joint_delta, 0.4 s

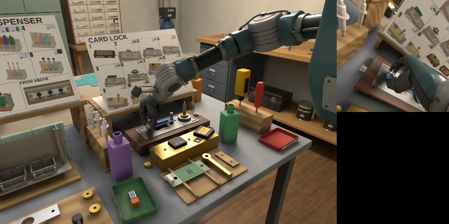R joints 82 -1 -111 71 48 -60 88, 601 164 880, 0 1 -100, 100 8 0, 28, tips 15 25 124, 23 68 126, 7 68 126, -10 40 66, -21 39 59. Torso joints 755. Camera -84 472 1288, 78 -44 -44, -50 -87 -1

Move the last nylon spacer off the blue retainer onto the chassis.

R481501525491483489483487t500507500i500491500m500491500r500500500l500500500
